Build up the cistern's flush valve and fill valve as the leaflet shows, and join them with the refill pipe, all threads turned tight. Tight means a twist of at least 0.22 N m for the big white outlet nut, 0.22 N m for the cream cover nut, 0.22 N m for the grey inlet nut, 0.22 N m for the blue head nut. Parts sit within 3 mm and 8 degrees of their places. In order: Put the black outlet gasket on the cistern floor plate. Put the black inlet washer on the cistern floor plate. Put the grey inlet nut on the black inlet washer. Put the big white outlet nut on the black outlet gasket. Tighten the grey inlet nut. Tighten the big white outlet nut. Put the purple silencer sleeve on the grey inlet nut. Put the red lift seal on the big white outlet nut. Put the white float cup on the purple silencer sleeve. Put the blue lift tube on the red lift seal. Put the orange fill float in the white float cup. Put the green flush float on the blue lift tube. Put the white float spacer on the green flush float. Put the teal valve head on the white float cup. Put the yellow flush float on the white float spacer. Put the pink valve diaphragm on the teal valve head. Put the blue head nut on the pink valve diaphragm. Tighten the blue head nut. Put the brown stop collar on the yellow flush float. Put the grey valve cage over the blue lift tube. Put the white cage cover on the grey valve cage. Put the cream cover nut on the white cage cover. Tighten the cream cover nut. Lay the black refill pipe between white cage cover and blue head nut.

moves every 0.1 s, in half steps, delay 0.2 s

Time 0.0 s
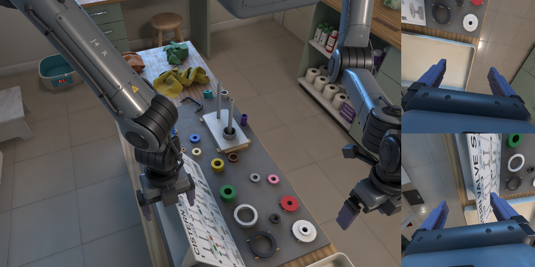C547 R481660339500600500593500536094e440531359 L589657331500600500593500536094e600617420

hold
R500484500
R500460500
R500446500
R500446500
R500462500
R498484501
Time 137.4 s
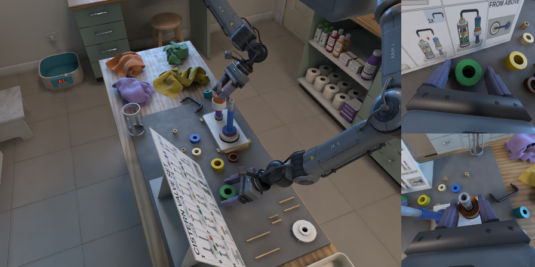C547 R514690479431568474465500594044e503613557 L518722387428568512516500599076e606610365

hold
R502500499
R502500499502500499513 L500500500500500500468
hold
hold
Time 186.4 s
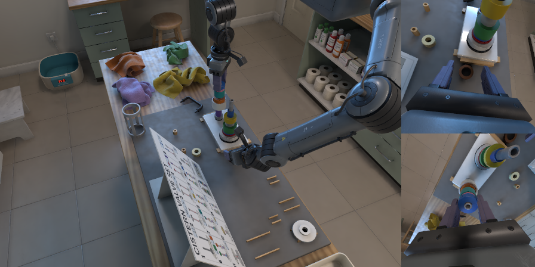C547 R517679480500600500458500409040e495560531 L529714427474568569594500535062e592604366

R499500498500594500500
R499500498500608500500
R499500498500612500500
R500500500500612500500
R500500500500612500500e496526516
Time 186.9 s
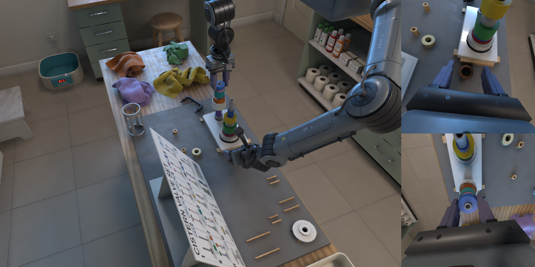C547 R517679480500600500406500467040e494566535 L529714427474568569594500535062e592604366

R500500500500612500500
R500500500500612500500
R500500500500612500500
R500500500500610500500e501524509
R500500500500610500500
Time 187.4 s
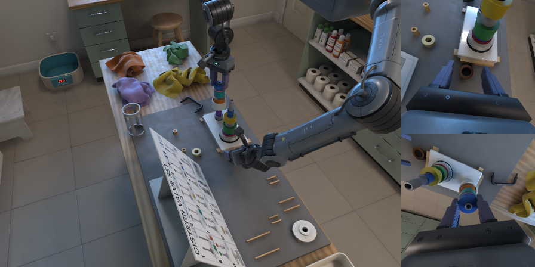C547 R516679480500600500426500568040e493575540 L529714427474568569594500535062e592604366

R502500499500612500500
R502500499500612500500e500516507
R502500499500612500500e499496498
R502500499500612500500
R501500497500612500500e500500500
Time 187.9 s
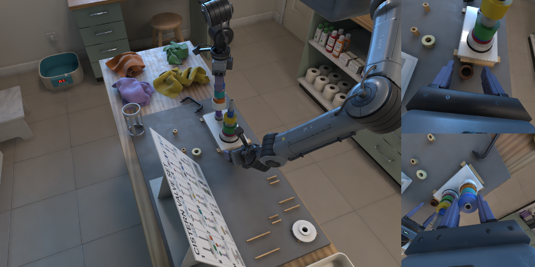C547 R516679480500600500524500597040e493581542 L529714427474568569594500535062e592604366

R501500497500612500500e500494496
R501500497500612500500e501500497
R501500497500612500500e499494498
R501500497500612500500
R501500497500612500500e500502500
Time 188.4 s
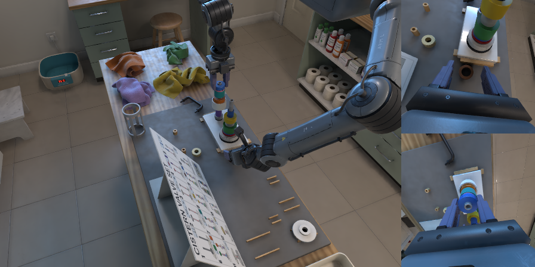C547 R516679480500600500597500524040e493581542 L529714428474568569594500535062e592604366

R499500498500610500500e500498500
R499500498500598500500
R499500498500578500500e500510504
R499500498500550500500
R499500498500520500500
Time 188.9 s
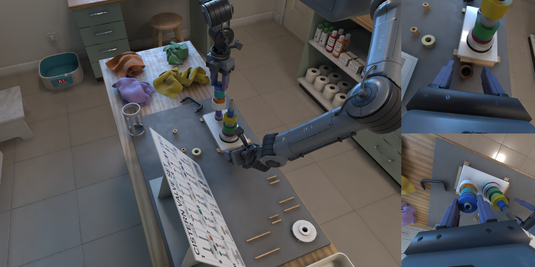C547 R517679480500600500573500432040e493582543 L529714427474568569594500535062e592604366

hold
hold
R499500498500500500513
hold
hold
hold
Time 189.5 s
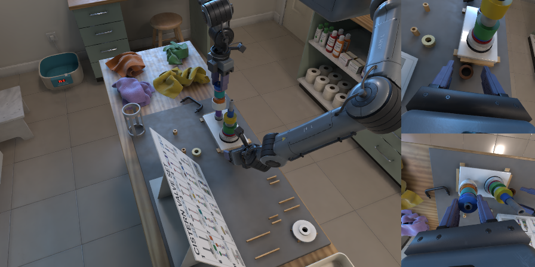C547 R517679480500600500562500421040e493583543 L529714427474568569594500535062e592604366

hold
hold
R500500500500486500500
R500500500500460500500
R500500500500432500500
R500500500500408500500e499480494
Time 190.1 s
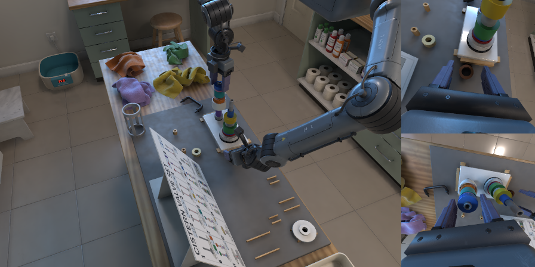C547 R516679479500600500568500427053e493583543 L529714427474568569594500535062e592604366

R500500500500396500500
R500500500500390500500e498468489
R500500500500390500500
R500498500500390500500
R500498500500390500500e502472485
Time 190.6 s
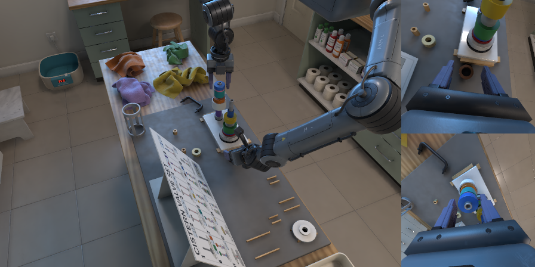C547 R516680479500600500599500511053e493577540 L529714427474568569594500535062e592605366

R500500500500390500500
R500500500500390500500
R501500502500390500500e504468484
R500500500500390500500
R499500498500390500500
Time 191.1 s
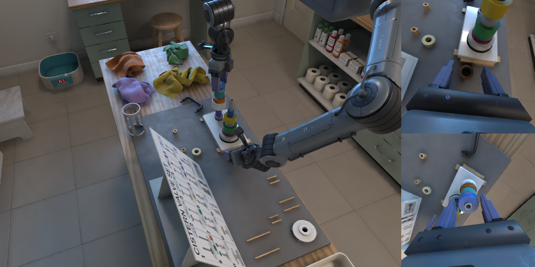C547 R517679479500600500538500592053e493570537 L529714427474568569594500535062e592604366

R500500500500390500500
R500500500500390500500e504486491
R500500500500390500500
R500500500500390500500e500500500
R500498500500390500500
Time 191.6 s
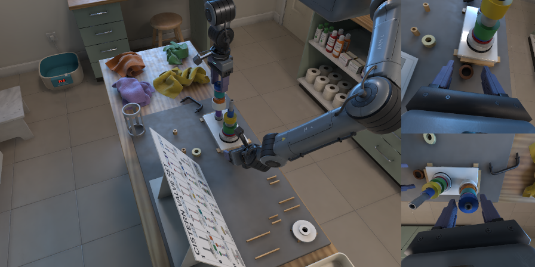C547 R516680479500600500438500578053e495563532 L529714427474568569594500535062e592605366

R500500500500392500500e497504507
R500500500500390500500
R501500502500390500500e500502500
R500500500500390500500
R500502500500390500500e497504507
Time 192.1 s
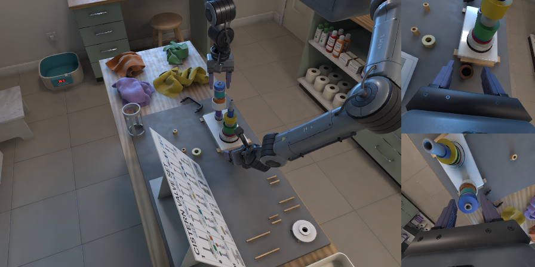C547 R516679479500600500401500484053e495562532 L529714427474568569594500535062e592604366

R499500498500402500500
R500500500500426500500e500496500
R500498500500452500500e499502503
hold
R500500500500496500500
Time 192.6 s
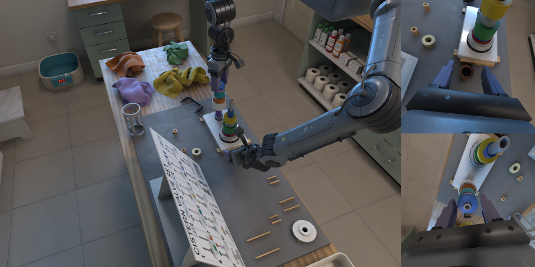C547 R516679479500600500449500414053e495562532 L529714427474568569594500535062e592604366

hold
hold
R500500500500500500479
hold
hold
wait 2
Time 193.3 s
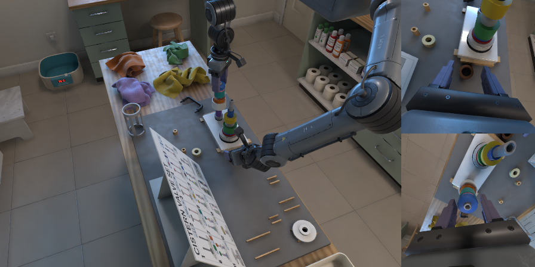C547 R516679479500600500454500411048e495562532 L529714427474568569594500535062e592604366

hold
R499500498500516500500
R499500498500540500500
R499500498500566500500
R499500498500592500500
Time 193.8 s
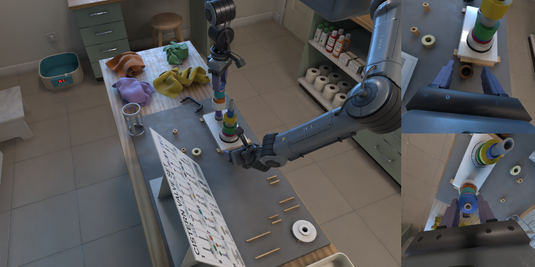C547 R517679480500600500446500416041e495563532 L529714427474568569594500535062e592604366

R499500498500606500500
R500500500500608500500
R500500500500608500500e496526516
R500500500500610500500
R500500500500610500500
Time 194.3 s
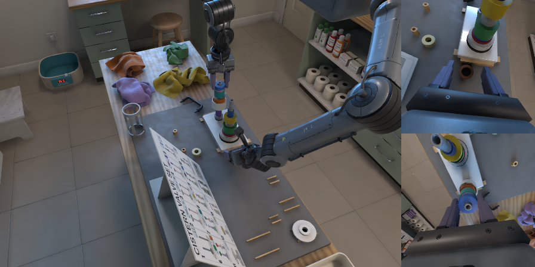C547 R517679479500600500400500493041e493570537 L529714427474568569594500535062e592604366

R500500500500610500500
R500500500500610500500e501524509
R500500500500608500500
R500500500500610500500
R502500499500610500500e501522506
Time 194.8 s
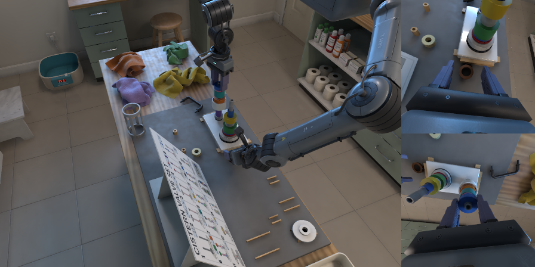C547 R516680480500600500445500583041e493578541 L529714427474568569594500535062e592604366

R502500499500610500500e499496498
R502500499500610500500
R502500499500608500500e500500500
R501500497500610500500e500492496
R501500497500610500500
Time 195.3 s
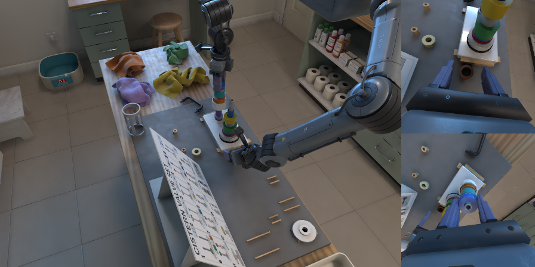C547 R516680480500600500546500589041e493582542 L529714427474568569594500535062e592604366

R501500497500610500500e500502500
R501500497500610500500e498494501
R501500497500608500500e500500500
R501500497500610500500e500500500
R501500497500610500500e500508504
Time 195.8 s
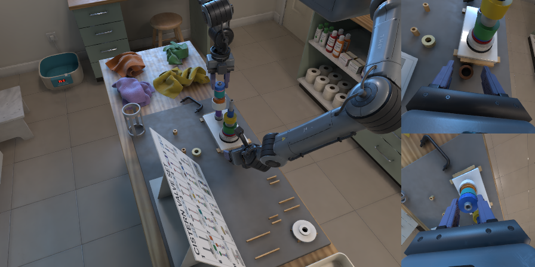C547 R516680480500600500600500504041e493581542 L529714428474568569594500535062e592604366

R499500498500596500500
R499500498500574500500e500510504
R499500498500548500500
R499500498500522500500
hold
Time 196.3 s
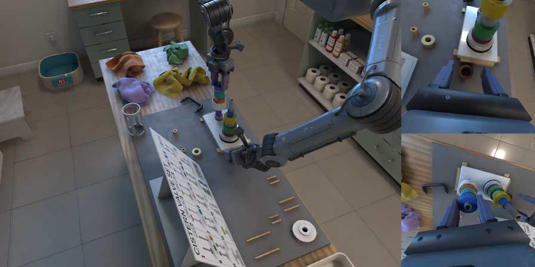C547 R517680480500600500568500427041e493583543 L529714427474568569594500535062e592604366

hold
R499500498500500500513
hold
hold
hold
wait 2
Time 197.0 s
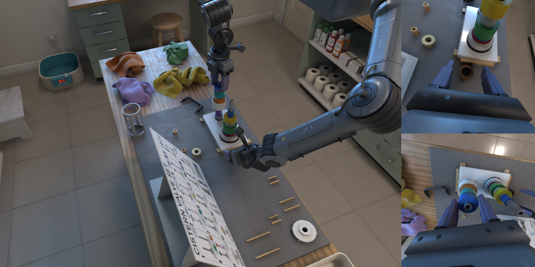C547 R516680479500600500564500423053e493584543 L529714427474568569594500535062e592604366

R500500500500494500500
R500500500500474500500
R500500500500448500500
R500500500500420500500
R500500500500402500500e498474492
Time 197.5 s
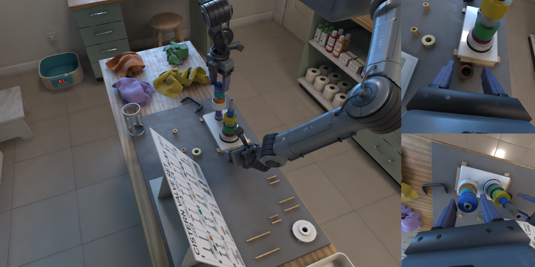C547 R516680479500600500574500433054e493584543 L529714427474568569594500535062e592604366

R500500500500394500500
R500500500500392500500
R500500500500392500500e499474491
R500500500500392500500
R500500500500392500500e502468487
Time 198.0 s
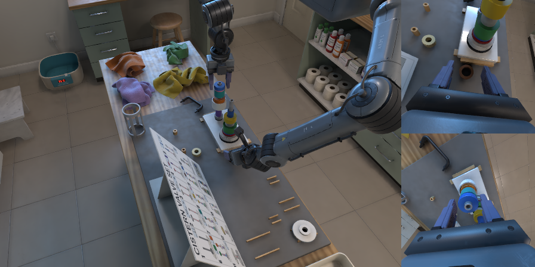C547 R516680479500600500597500523054e493578540 L529714427474568569594500535062e592604366

R500500500500392500500
R500500500500392500500
R500500500500392500500
R500498500500392500500e503468486
R501500502500392500500
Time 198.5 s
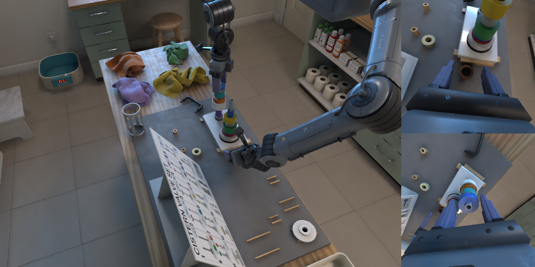C547 R516680479500600500529500596054e493570537 L529714427474568569594500535062e592604366

R500500500500392500500e506466483
R500500500500392500500e504480488
R500500500500392500500e500494500
R500500500500392500500e499502503
R500498500500392500500e500498500
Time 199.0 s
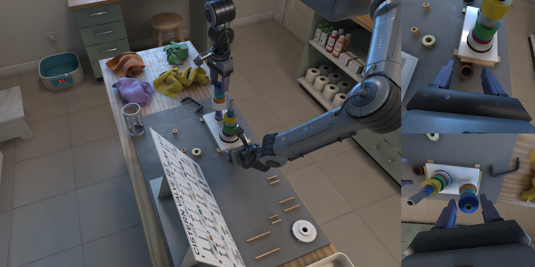C547 R516680479500600500432500573054e495563532 L529714427474568569594500535062e592604366

R500500500500392500500e500500500
R500500500500392500500e500498500
R500500500500392500500e500500500
R500500500500392500500e500498500
R500500500500398500500e499502503
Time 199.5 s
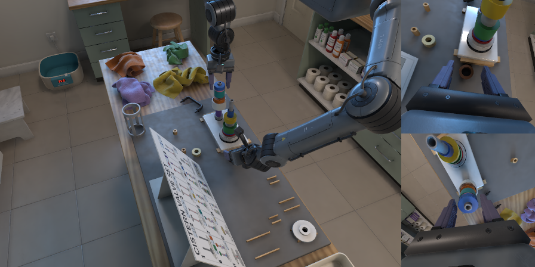C547 R517680480500600500402500478054e495563532 L529714427474568569594500535062e592604366

R500500500500416500500e499506503
R500500500500438500500
R500500500500466500500
R500500500
hold
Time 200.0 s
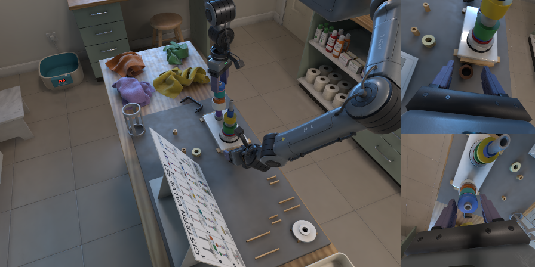C547 R516680479500600500447500416054e495563532 L529714427474568569594500535062e592604366

hold
R500500500500500500478
hold
hold
hold
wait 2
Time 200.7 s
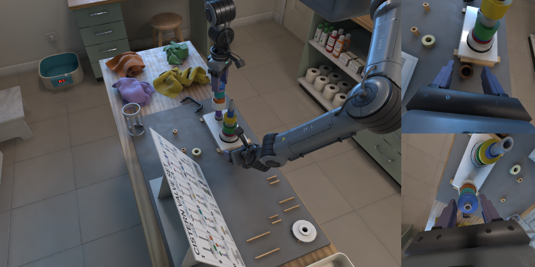C547 R517680479500600500448500415046e495562532 L529714427474568569594500535062e592604366

R499500498500514500500 L500504500
R499500498500538500500 L499510503
R499500498500566500500 L497518507
R499500498500588500500 L495524508
R500500500500600500500 L495526508
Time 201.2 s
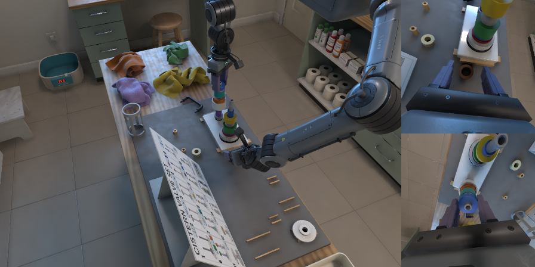C547 R517680480500600500437500422041e495564533 L529715428474568569594500535062e591605366

R500500500500606500500 L497524507
R500500500500606500500 L497520507
R500500500500604500500e497524511 L499518505
R500500500500606500500 L499510503e492504507
R500500500500606500500 L499504503
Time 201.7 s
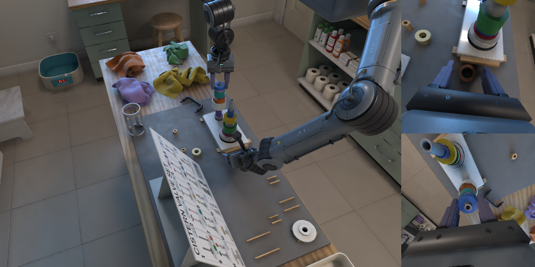C547 R516680480500600500400500506041e493572537 L528722430474568569594500535062e589610370

R500500500500606500500
R500500500500606500500 L502502499499500498500
R500500500500604500500
R502500499500606500500
R502500499500606500500e500510504 L500500500
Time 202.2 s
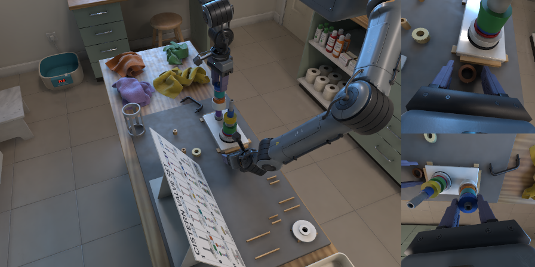C547 R516680480500600500453500588041e493579541 L528723430475568569594500535062e587611371

R502500499500606500500e499492498
R502500499500606500500
R501500497500604500500e500500500
R501500497500604500500e500494496
R501500497500606500500e499494498
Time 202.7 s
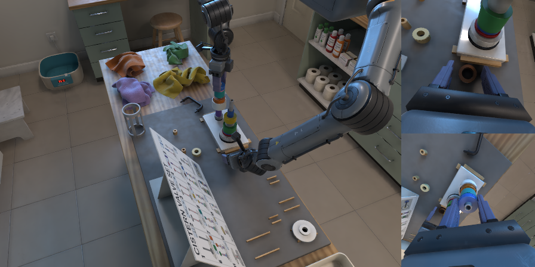C547 R516680480500600500550500586041e493582542 L527723430475568569594500535062e587611371

R501500497500606500500e499494498
R501500497500606500500
R501500497500606500500e500500500
R499500498500606500500e499492498
R500500500500596500500
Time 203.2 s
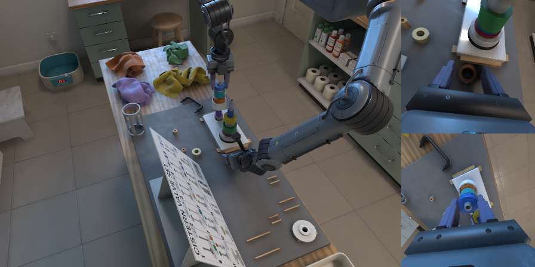C547 R516680480500600500600500503041e493582542 L528723430475568569594500535062e587611371

R501500502500574500500
R500500500500548500500
R499500498500522500500
R500500500500508500500
hold
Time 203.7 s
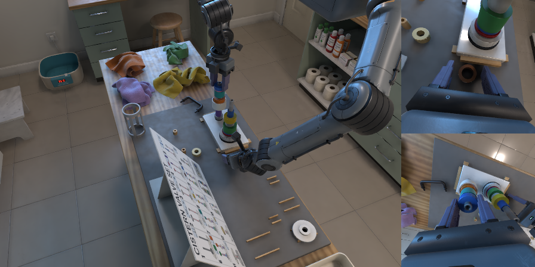C547 R516680479500600500575500434042e493583543 L528723430475568569594500535062e587611371

hold
R500500500500520500500
R500500500500536500500
R500500500500528500500
hold
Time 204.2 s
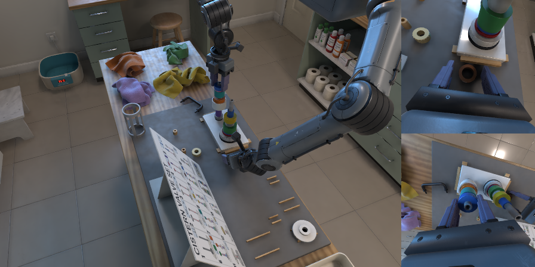C547 R516680479500600500569500428041e493584543 L528723430475568569594500535062e587611371

hold
R502500499500500500513
hold
hold
hold
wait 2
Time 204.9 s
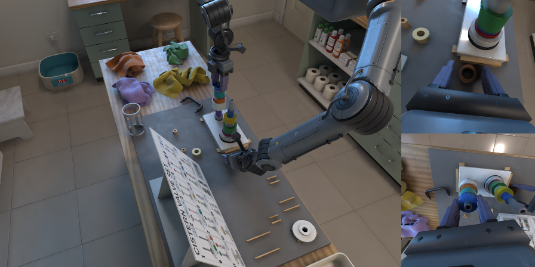C547 R516680479500600500560500420042e493585543 L528723430475568569594500535062e587611371

R498500501500496500500
R498500501500474500500e499490498
R500500500500448500500
R500500500500422500500
R500500500500402500500e498474492
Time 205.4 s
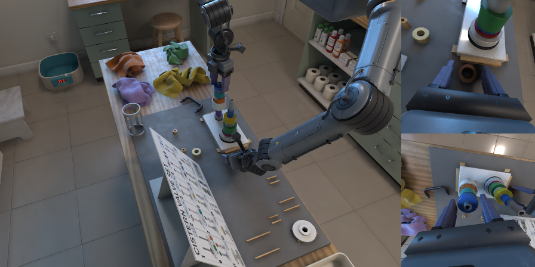C547 R516680480500600500567500425053e493584543 L528723430475568569594500535062e587611371

R500500500500394500500
R500500500500392500500
R500500500500390500500e500474488
R500500500500392500500
R500500500500392500500e501470483
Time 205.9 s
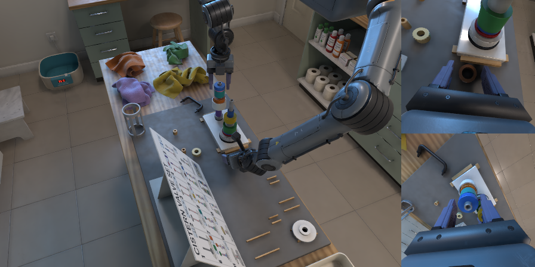C547 R516680479500600500600500507053e493578541 L528723430475568569594500535062e587611371

R501500502500392500500
R500498500500392500500
R500498500500392500500e504472484
R499500498500390500500
R500500500500392500500e507468480
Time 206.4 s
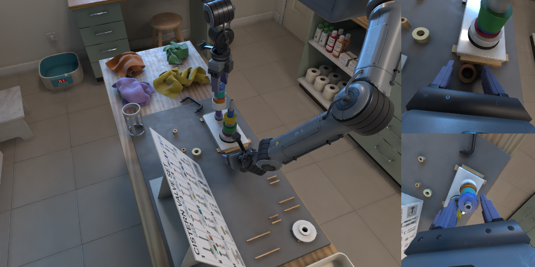C547 R517680480500600500544500590053e493571537 L528723430475568568594500535062e588611371

R500500500500392500500
R500500500500392500500e501488497
R501500502500392500500
R500500500500396500500e500502500
R499500498500414500500
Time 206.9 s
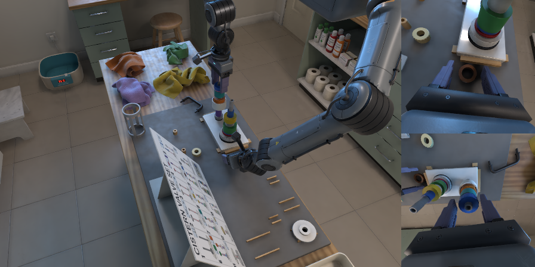C547 R517680479500600500444500583053e495564533 L528723430475568569594500535062e587611371

R500500500500438500500
R500500500500466500500
hold
hold
hold
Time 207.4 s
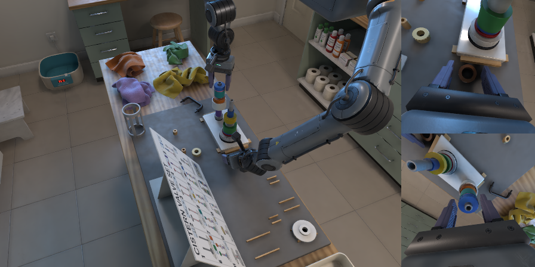C547 R517680479500600500404500527053e495562531 L528723430475568569594500535062e587611371

R500500500500500500479
hold
hold
hold
hold
hold
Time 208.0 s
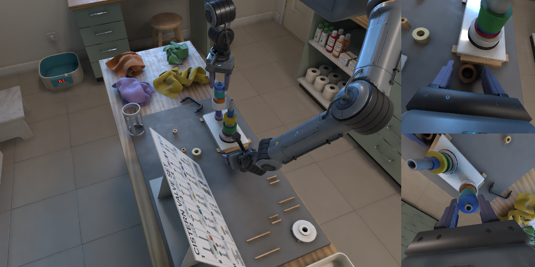C547 R516680479500600500404500527042e495562531 L528723430475568569594500535062e587611371

R500500500500522500500
R500500500500558500500
R500500500499582498500
R500500500500590500500
R500500500500594500500
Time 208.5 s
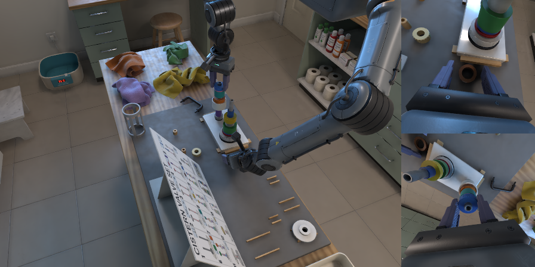C547 R516680479500600500415500552042e494564533 L528723430475568569594500535062e587611371

R500500500500594500500
R502500499500570500500
R502500499500536500500
hold
hold
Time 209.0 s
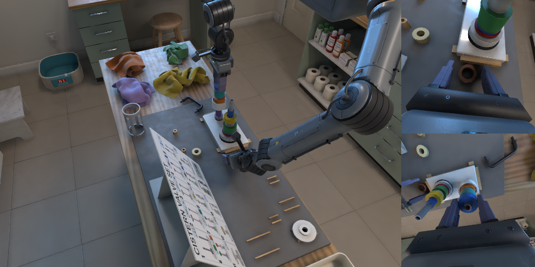C547 R516680480500600500473500596042e493571537 L528723430475568569594500535062e587611371

R499500498499520498500e499500498
R499500498499536498500
R502500499500526500500
hold
hold
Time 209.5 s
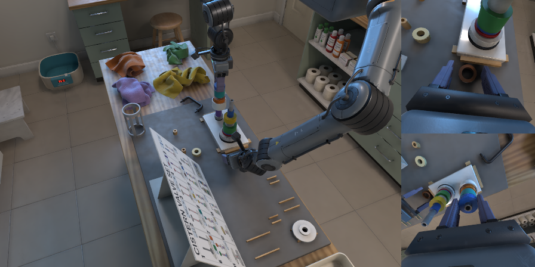C547 R516680480500600500490500600041e493572538 L528723430475568569594500535062e587611371

R503500498500502500540 L502500499500500500469
R503500498500502500540
R503500498499502498540
R503500498499502498540
R501502502500500500540 L500500500
R498500501500500500530
hold
